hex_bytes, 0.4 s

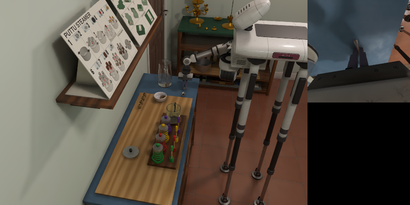R 220 1317 1940, -6 96 -26, 98 1 -22, 7. Base. Camera 2113, -1 60 80, 100 2 0

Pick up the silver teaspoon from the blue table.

7CC7FD73F7F97FD7F1FFF800800800
